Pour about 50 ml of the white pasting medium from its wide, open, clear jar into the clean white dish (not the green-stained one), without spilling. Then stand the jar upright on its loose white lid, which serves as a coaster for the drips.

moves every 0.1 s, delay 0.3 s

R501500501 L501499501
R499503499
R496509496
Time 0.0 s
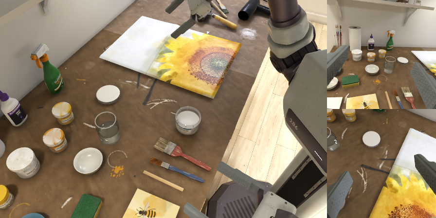C551 R507626446432573508486476596104e551541391 L518617298424507564565514575104e609640210

R494517490499497500500e493504503
R492525484499494499500e496502510
R494530479498490499500e492504517
R497534474497486498500e486509523
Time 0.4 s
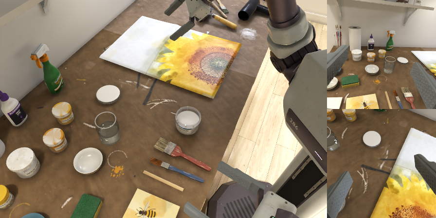C551 R506628445432573508485476596104e550542391 L518617298424507564565514575104e609640210

R501534473497483497500
R504531473497482497500
R507528474496482498500e492508530
R509526475496482498500e499506533
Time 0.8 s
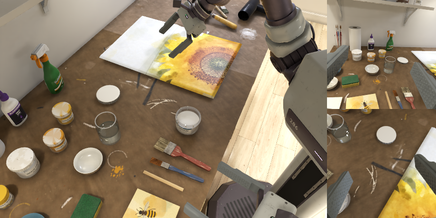C551 R503641435434575494469480593104e546544398 L518617298424507564565514575104e609640210

R510524477496481497500e496508529
R512523478497481497500e490513522
R513523478497482497500e486516518
R513523478497482497500
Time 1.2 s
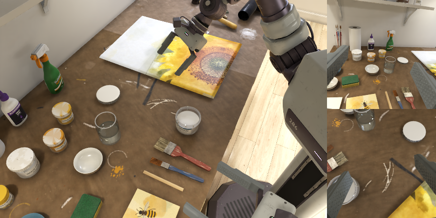C551 R506654424441576474445486582104e544548411 L518617298424507564565514575104e609640210

R515523478497482497500
R517523478497482497500
R519523479496482497500
R521524479496482497500
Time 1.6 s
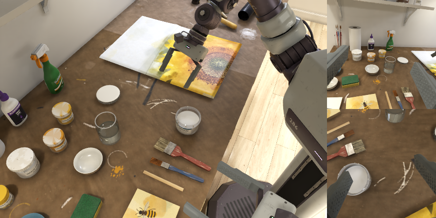C551 R511665414456577454423492563104e537556421 L518617298424507564565514575104e609640210

R522525479497484498500
R521525481498488498500
R519521485499492498500
R515516491499496499500
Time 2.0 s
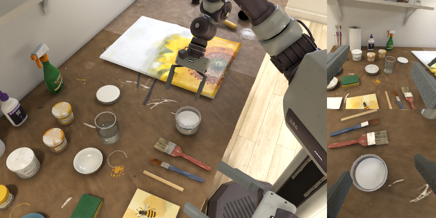C551 R519675404472576441409498542104e530566425 L518617298424507564565514575104e609640210

R509509496
R505504499
hold
hold
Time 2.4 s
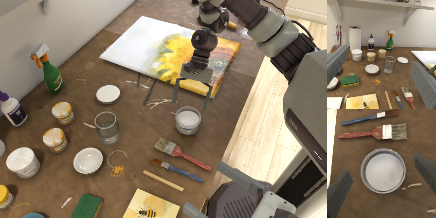C551 R524682400477575438406500535104e526572427 L518617298424507564565514575104e609640210

hold
hold
hold
R502499500
hold
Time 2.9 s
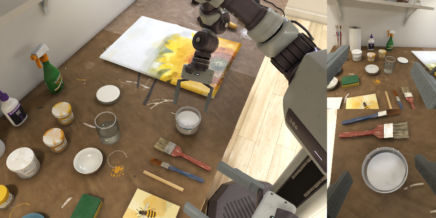C551 R525683400477575438406500535104e525573428 L518617298424507564565514575104e609640210

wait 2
R500504499
R500510498
R499518496
R499523494e490523506
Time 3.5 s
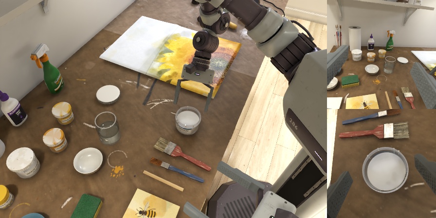C551 R525683400477575438406500535104e525574428 L518617298424507564565514575104e609640210

R499525494e490525506
R499524495e490525505
R499521496
R499519496
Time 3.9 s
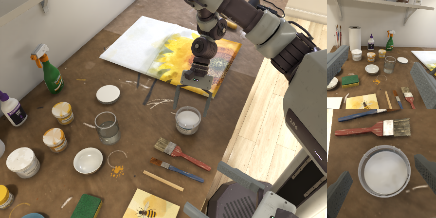C551 R524690398478575438406500535104e522580430 L518617298424507564565514575104e609640210

R500517496
R500514497
R500510498
R501507499
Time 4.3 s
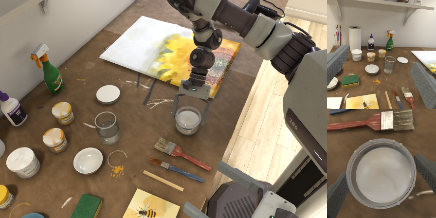C551 R523700395478575438406500535104e518592432 L518617298424507564565514575104e609640210

R501504499
hold
hold
R501499500500500500483
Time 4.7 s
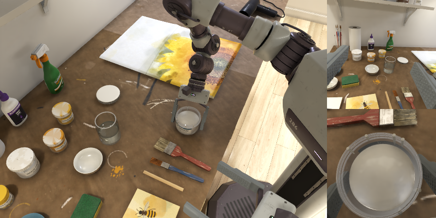C551 R523705395477575438406500535104e517596433 L518617298424507564565514575104e609640210

hold
hold
hold
hold
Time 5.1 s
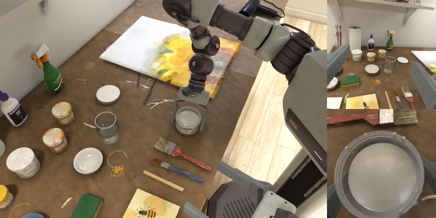C551 R523705394477575438406500535099e517596433 L518617298424507564565514575104e609640210

hold
hold
R501499500500500501496
hold
hold
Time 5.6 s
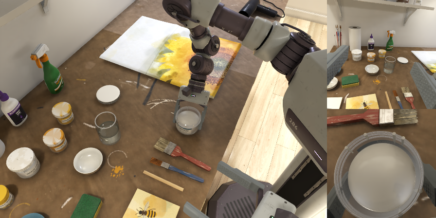C551 R523705395478575438406500535090e517596433 L518617298424507564565514575104e609640210

R501499500500500500500
hold
hold
R500494500
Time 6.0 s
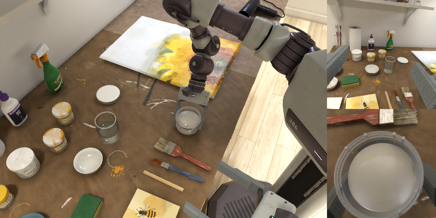C551 R523705395477575438406500535090e517596433 L518617298424507564565514575104e609640210

R498487498
R496480494
R493475490
R488472484
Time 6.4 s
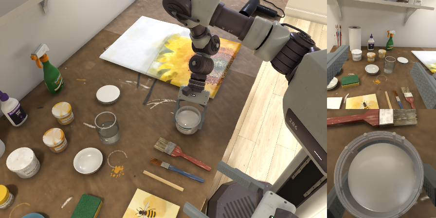C551 R522703394477575438406500535090e517594432 L518617298424507564565514575104e609640210

R482470478
R475471473e501470452
R470473469e500476443
R466477467500503500500
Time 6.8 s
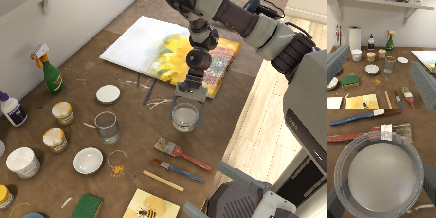C551 R517692388477576439406500535090e518581421 L518617298424507564565514575104e609640210

R464480466500507500500
R462485469500513501500e504494444
R462488472499517501500e504500443
R464492475499518501500e506504445
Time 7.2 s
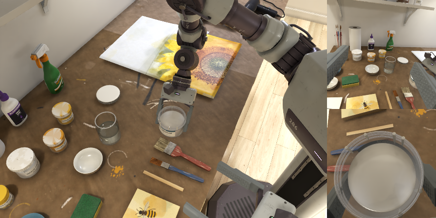C551 R505684377476576440407501537090e518574404 L518617298424507564565514575104e609640210

R466495478500519501500e509508443
R468498482500519500500e511510444
R470499485500519499500e514509450
R471500487500519497500e516509456
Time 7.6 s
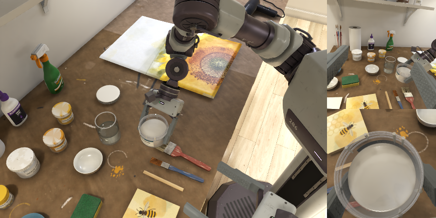C551 R487679364461576448420500560090e521573374 L518617298424507564565514575104e609640210

R472501488500519496500e517508460
R472501490499518495500
R473502491499518494500e511506478
R473504493499518493500e506503490
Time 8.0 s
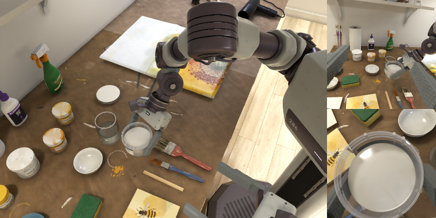C551 R476680358453577458436503577090e526575359 L518617298424507564565514575104e609640210

R473504494498517493500e501504495
R474504494497517492500e497508498
R475506494496516492500
R477507495496515493500
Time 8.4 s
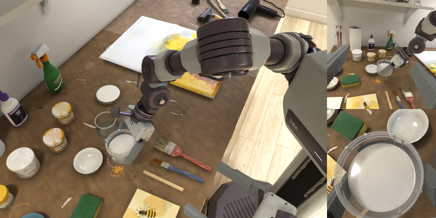C551 R464682353451582469458510590090e531577350 L518617298424507564565514575104e609640210

R479507496496514493500e489516502
R480507496496512494500e488519501
R482507496495510495500e488522501
R484508496496508496500e489522501
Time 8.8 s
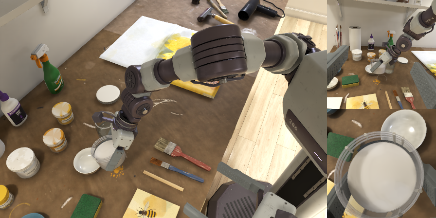C551 R454685350455585475481518596090e529581349 L518617298424507564565514575104e609640210

R486509497497506497500e489522502
R488508497498504498500e491519502
R492506498e493515502
R497502499499501500500e496509501
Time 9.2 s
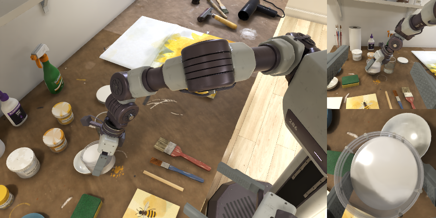C551 R446689348458588476496525597090e524589350 L518617298424507564565514575104e609640210

R500499501
hold
hold
hold
